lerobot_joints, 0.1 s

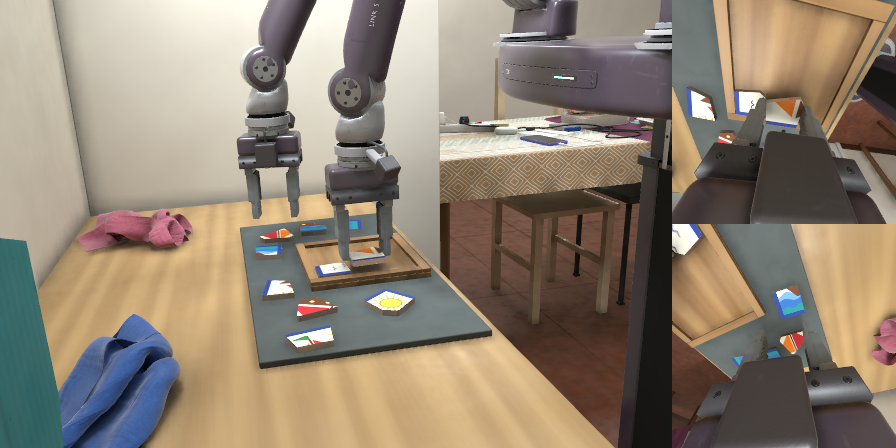R joints -3 53 24 74 0 30 -73, 513 -169 79, -1 0 -100, 97 -24 -1, 51. L joints -32 49 31 83 0 18 -58, 400 -19 49, 0 0 -100, -100 0 0, 49. Torso joints 778. Base. Camera 575 809 345, -15 -94 -29, -98 18 -5
{"right_j1.pos": -2.7, "right_j2.pos": 52.7, "right_j3.pos": 23.6, "right_j4.pos": 74.1, "right_j5.pos": -0.5, "right_j6.pos": 29.9, "right_j7.pos": -73.1, "right_grip.pos": 54, "left_j1.pos": -31.6, "left_j2.pos": 48.8, "left_j3.pos": 30.8, "left_j4.pos": 82.7, "left_j5.pos": -0.1, "left_j6.pos": 17.8, "left_j7.pos": -58.1, "left_grip.pos": 52, "t1.pos": 778.3, "forward.pos": 0.0, "left.pos": 0.0, "turn_left.pos": 0.0}

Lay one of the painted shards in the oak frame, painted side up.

{"right_j1.pos": -5.0, "right_j2.pos": 57.7, "right_j3.pos": 22.3, "right_j4.pos": 69.4, "right_j5.pos": 0.0, "right_j6.pos": 30.0, "right_j7.pos": -76.7, "right_grip.pos": 54, "left_j1.pos": -31.6, "left_j2.pos": 48.7, "left_j3.pos": 30.9, "left_j4.pos": 82.8, "left_j5.pos": 0.0, "left_j6.pos": 17.8, "left_j7.pos": -57.9, "left_grip.pos": 50, "t1.pos": 778.4, "forward.pos": 0.1, "left.pos": -0.1, "turn_left.pos": 0.0}
